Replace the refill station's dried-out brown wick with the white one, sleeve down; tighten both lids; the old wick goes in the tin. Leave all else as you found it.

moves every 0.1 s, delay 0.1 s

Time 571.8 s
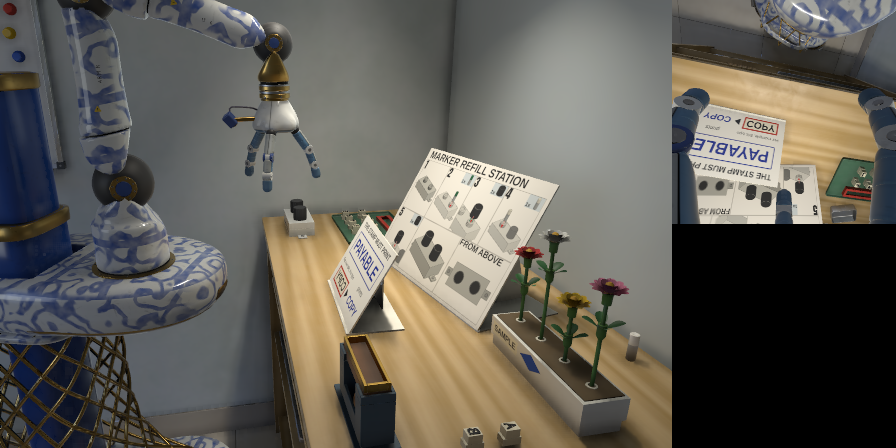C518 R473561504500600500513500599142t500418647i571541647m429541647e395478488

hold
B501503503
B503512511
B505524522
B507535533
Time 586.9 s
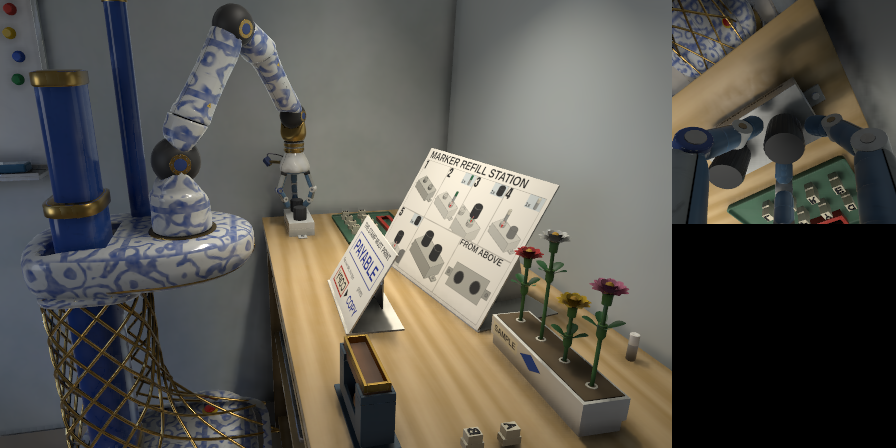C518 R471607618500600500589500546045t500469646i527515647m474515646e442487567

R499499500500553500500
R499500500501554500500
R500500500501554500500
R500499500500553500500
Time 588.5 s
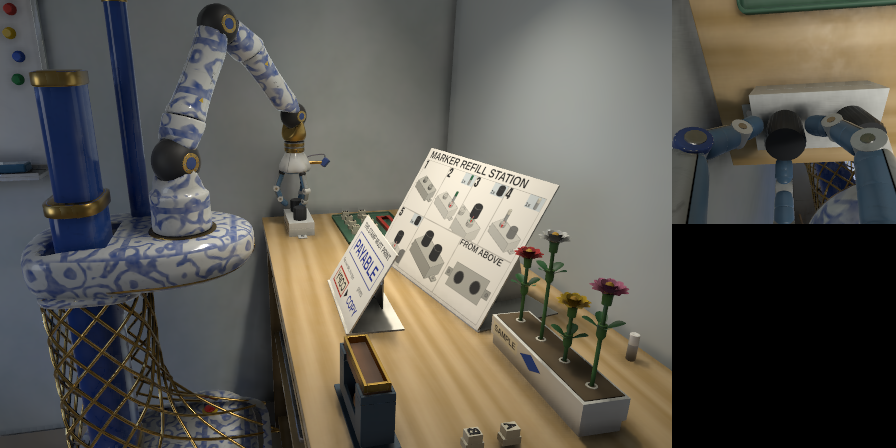C518 R471607618500600500463500407045t500469646i527515647m474515646e432487576

Ri499499500
R500500500500499499500t500504500i495497500m504498500
R500500500500498499500
R500500500500498500500t500504500i495497500m504498500
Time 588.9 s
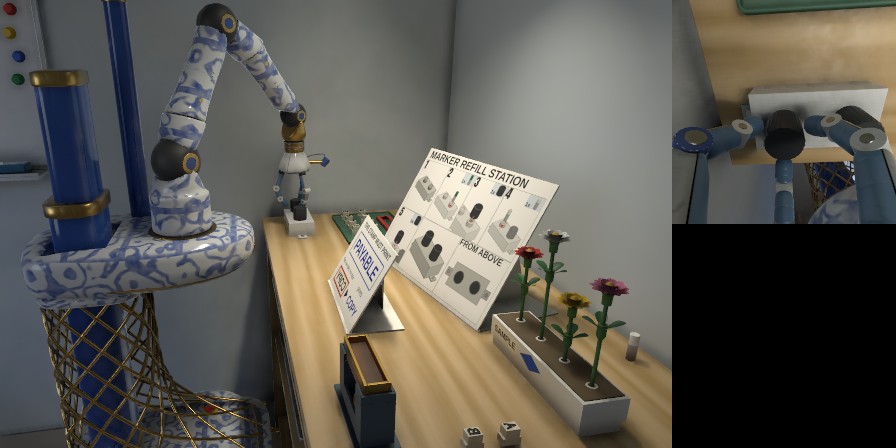C518 R471607618500600500464500407041t500471646i524514647m475514646e432486576

R500500500500498500500t500504500i499500499m504498500
R500500500500496500500t500505500m504498500
R499500500500493500500t500499500m504498500
R499500500500485500500t500501500i499499500m500499500
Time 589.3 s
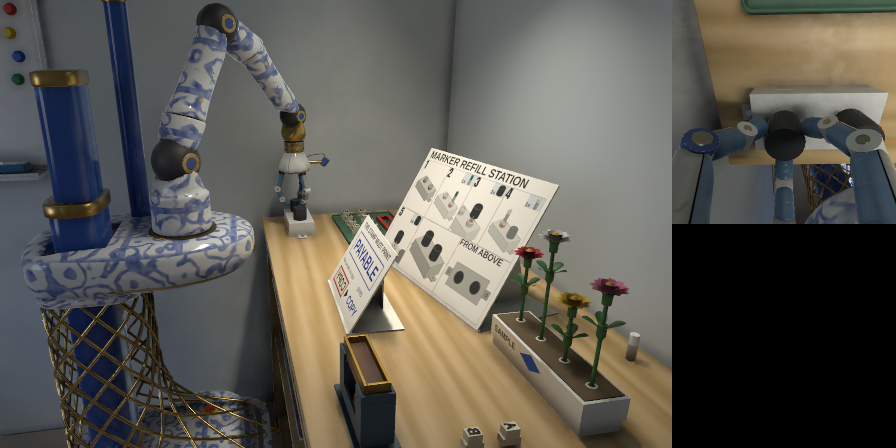C518 R471607618500600500469500405035t500475647i524514647m479512647e432486576

R500500500500475500500t500508497i490494496m508495496
R501499500500464500500t500515494i482488492m515492492
R500499500500453500500t500518492i478485488m521489488
R500499500500447500500
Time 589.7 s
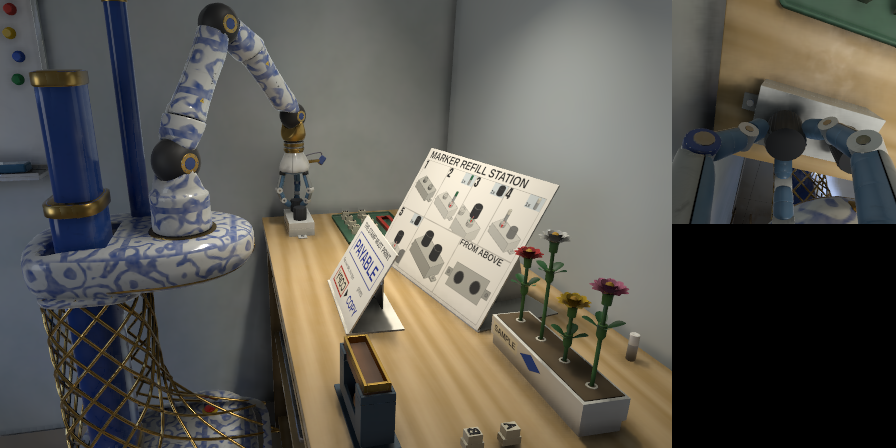C518 R471607618500600500513500401032t500476646i521515646m480511646e434486574

R500499500499445500500i480484489e510500491
R500499500499445500500m521490489
R500499500500445500500
R500499501500445500500
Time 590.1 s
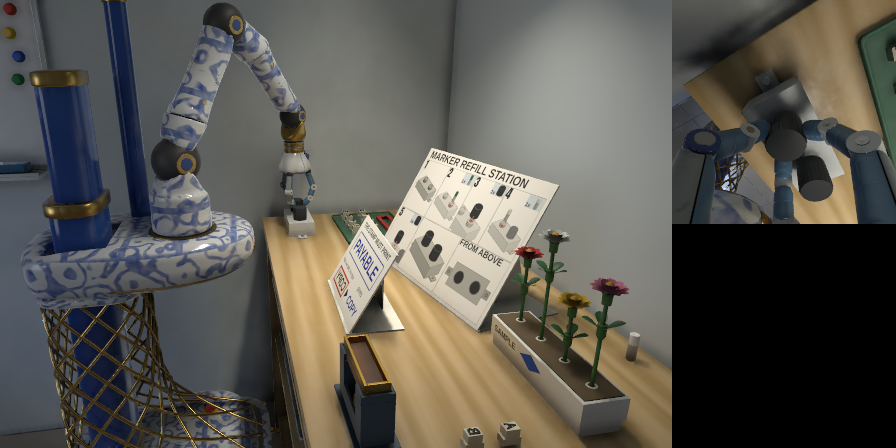C518 R471607618500600500582500443031t500477646i521515646m480511646e438486570

R500499501500445500500
R499499501500445500500
R499499501499445500500i481483489m521491489
R499499501499446500500
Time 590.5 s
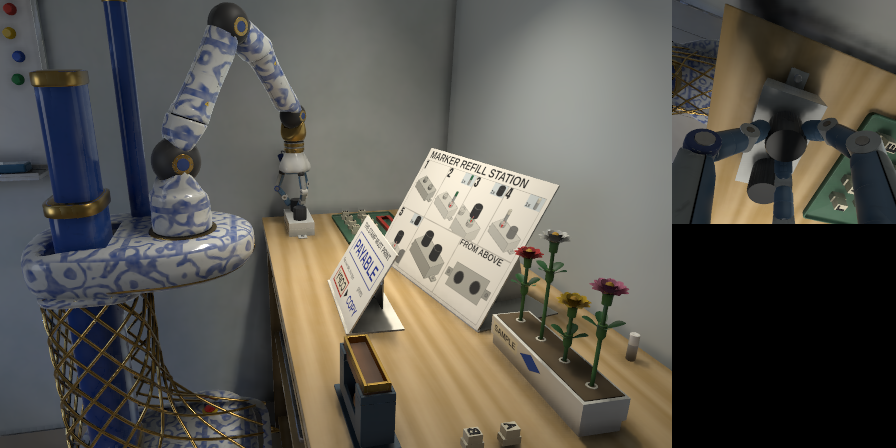C518 R472607618501600500597499522031t500477646i521515646m480511646e441487567

R498499501499445501500
R498499501499445501500
R498499501500445500500i482482489m523491489
R497499501500445500500e513504489
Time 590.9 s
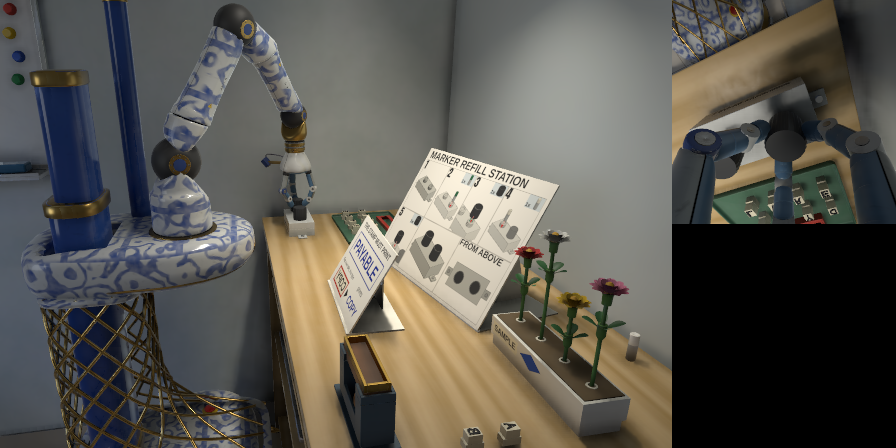C518 R472607618500600500549500587031t500477646i520515646m480511646e445488564

R497500501499445500500
R497500500499445501500
R497500500499445501500
R497500499499445500500
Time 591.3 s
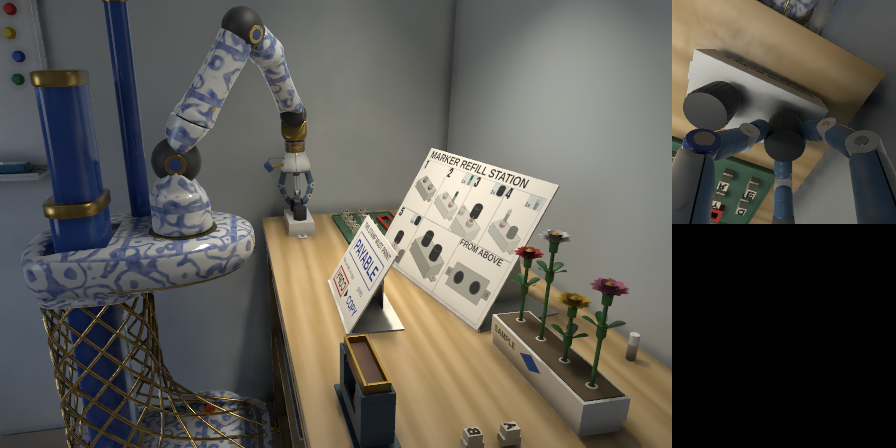C518 R472607618500600500468500595031t500477646i520514646m480511646e451490560

R496500499499445500500
R497500499499445501500i483482489m523493488
R497500498499445501500
R497500498499445500500
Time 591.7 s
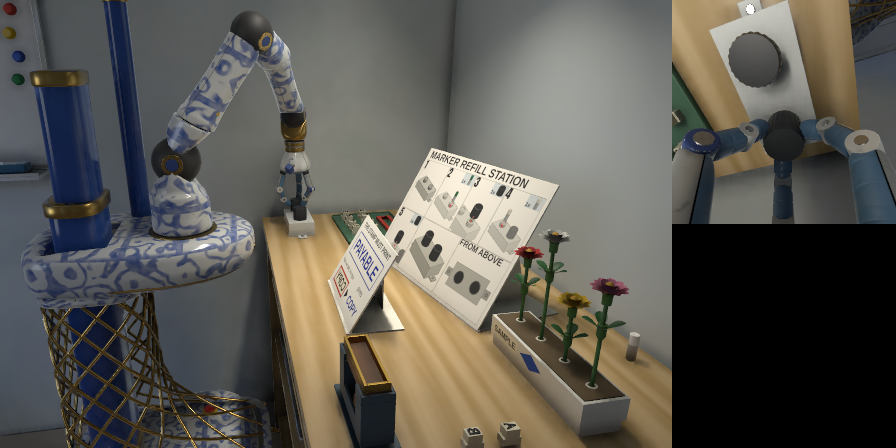C518 R472606619500600500408500540031t500476646i521513646m481510646e457493555

R498500497499445500500
R498499497499445500500i482484489m521493489e519514485
R499499497499445500500
R499499498499445501500
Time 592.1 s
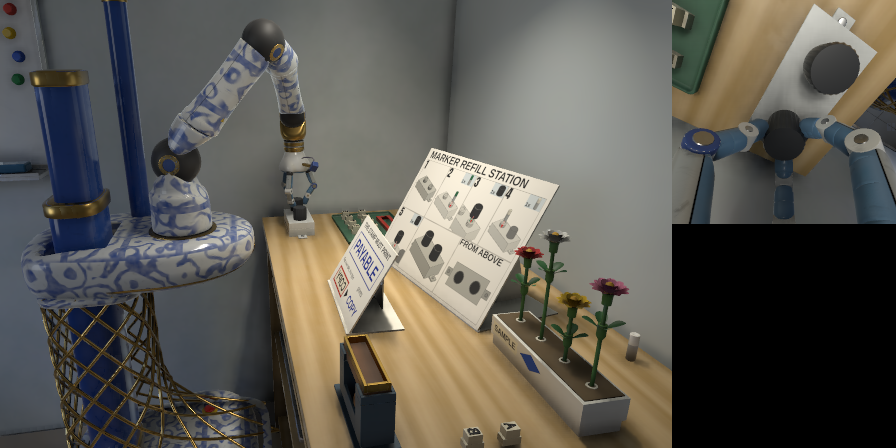C518 R471606619501600500409501460031t500475646i522512646m482511645e465499550

R500498498499445501500
R500498498499451500500
R500498499500459500500
R500498499500470500500t500518492i480485489m519492490
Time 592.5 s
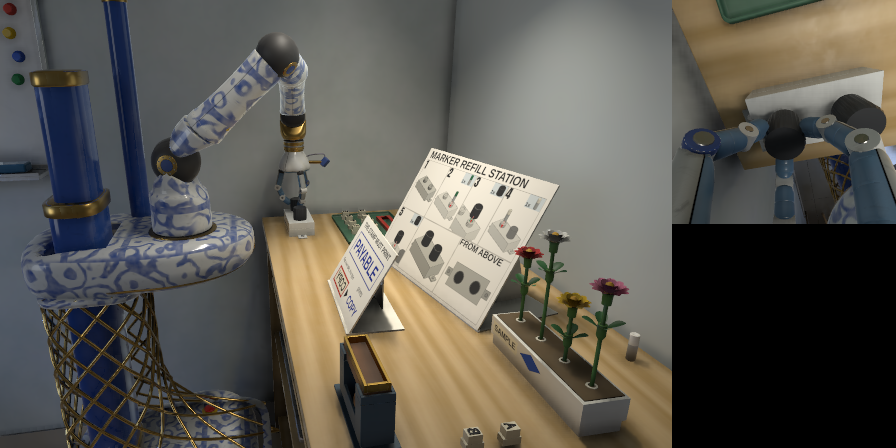C518 R471606618500600500463500407031t500476646i523512646m482511645e472505545

R501498499500479500500
R500499499499488500500
hold
Ri478486488m517491491
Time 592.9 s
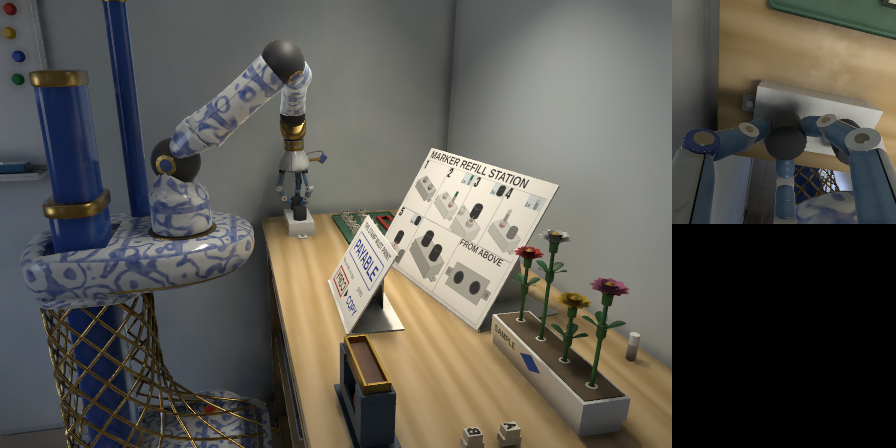C518 R471605618500600500490500401031t500476646i524512647m483512645e473507544

hold
hold
R500500500
hold
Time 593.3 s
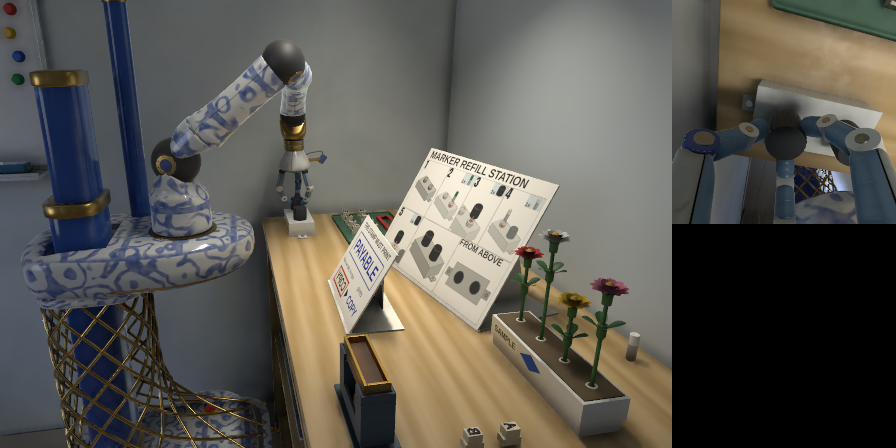C518 R471606618500600500489500401031t500476646i524512647m483511645e473507544

R500500499
Ri478486488m517490491
hold
hold
R500493500500504500500
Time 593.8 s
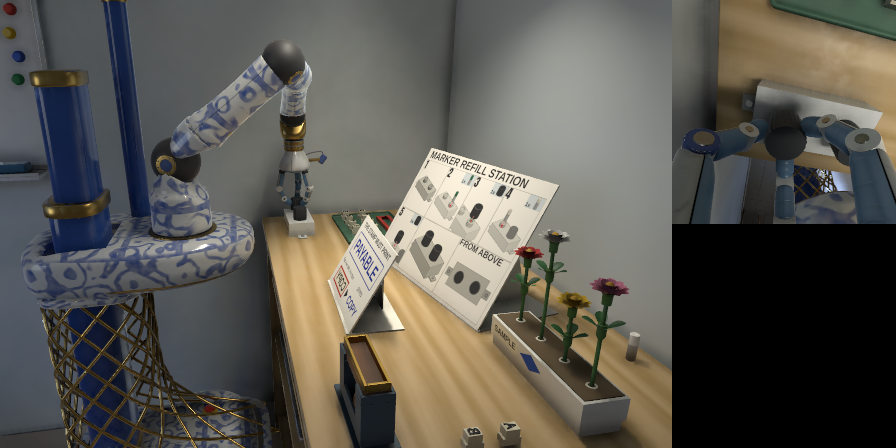C518 R471606618500600500489500401031t500476646i523512647m483511645e473507544

R500485499500509500500
R501478496500515500500
R503476491500521500500
R508483479500524500500
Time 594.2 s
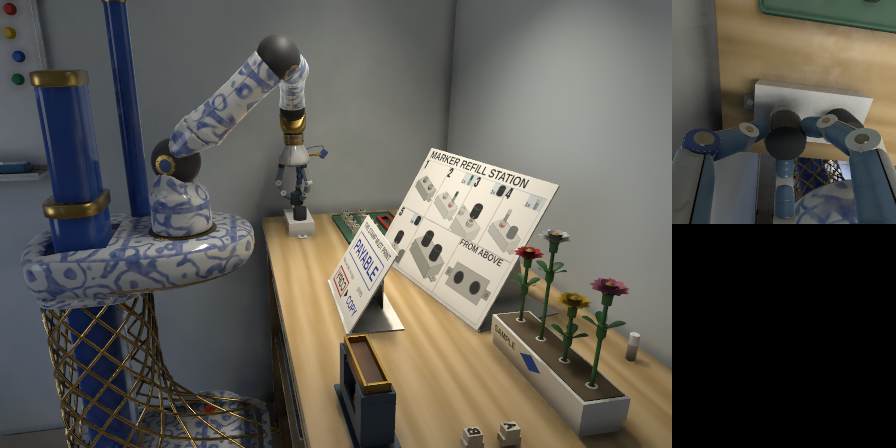C518 R472598617500600500472500404031t500476646i523512647m483511645e468501541

R513491466500527500500i477486487m516490491
R517497454500532500500
R519499447500535500500e475488466
R520500445500535501500e473489468
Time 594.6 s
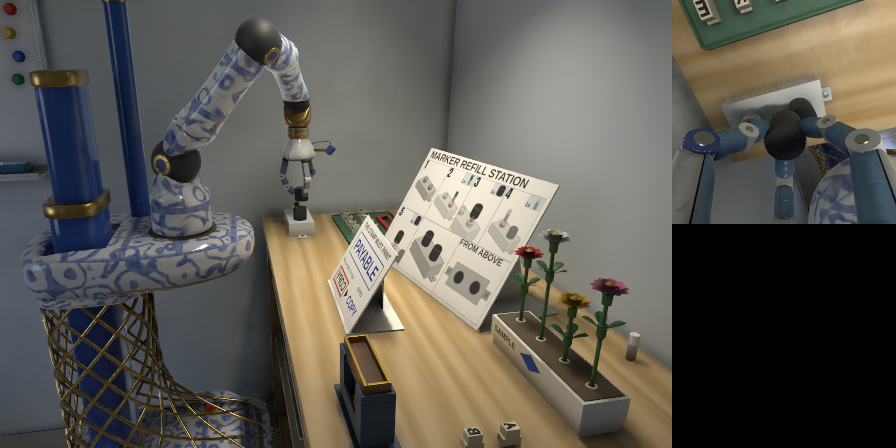C518 R478595601501600501433501426031t500476646i523513646m482510645e457495527

R520502446500536501500e473490475
R516508453499535500500
R513516461499535500500
R509530477499534500500
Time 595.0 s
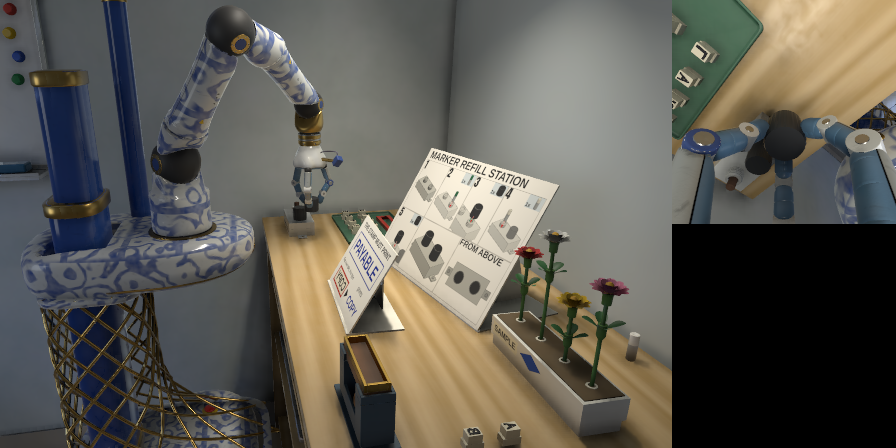C518 R486597579500600501404500470031t500476646i522513646m482510645e448492520

R505540489499532499500
R502539497499526499500
R500530500500519499500
R499521501500513499500
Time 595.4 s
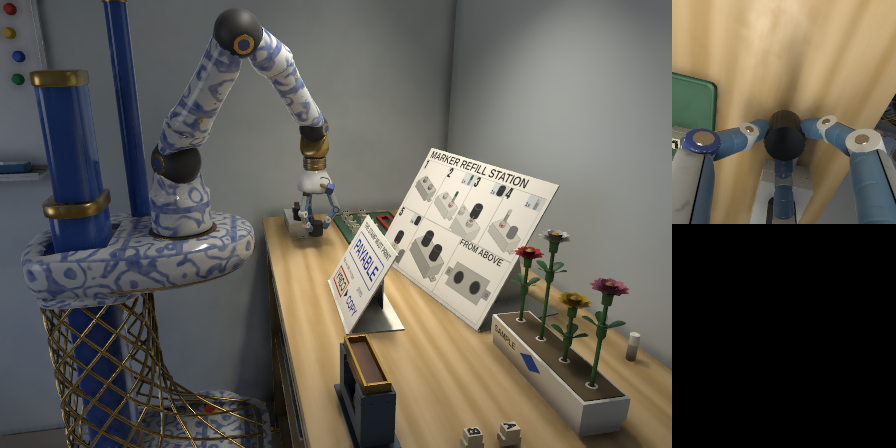C518 R488613574500600500401500514031t500476646i522513646m482510645e456494526

R499513500500508500500t501518492i479485488m517492492
R499506500500504500500
hold
hold
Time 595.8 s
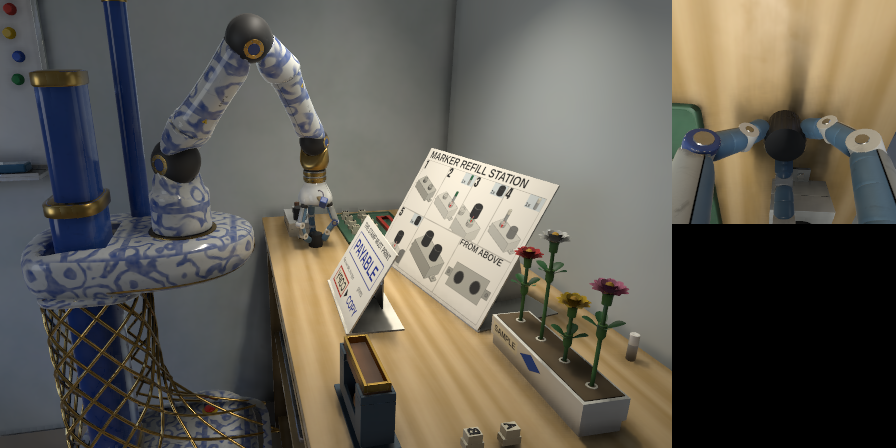C518 R488618574500600500403500525031t500476646i522513646m482511645e458495527

R500500500500500500500
hold
hold
hold
R500500500
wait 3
Rt501517493i480486489m516491492
R500501500500501500500t500508497i490493496m508496497
Rt500499500i500500501m501500500
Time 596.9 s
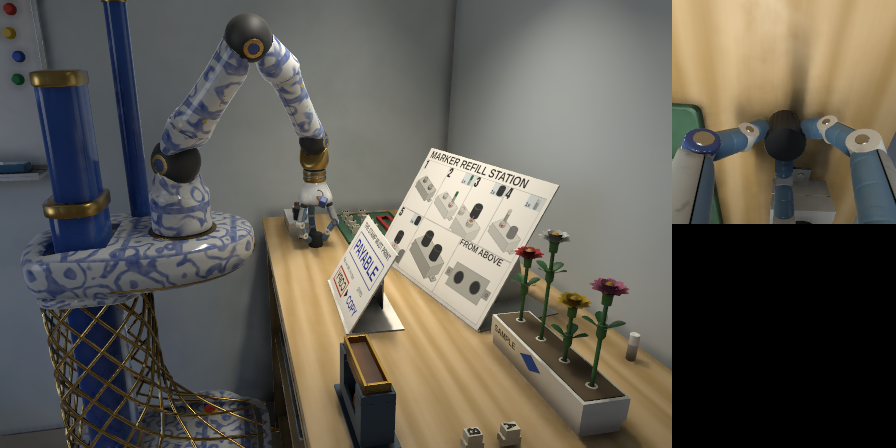C518 R488618574500600500403500526031t500476646i522513646m481511646e458495527

R500502500500502500500i501500500m499501500
R500502500500503500500t500499500i501501500m499501500
R500501500500503500500t500498500i501501500m498501500
R500499500500503500500t500497500i502501500m497501500
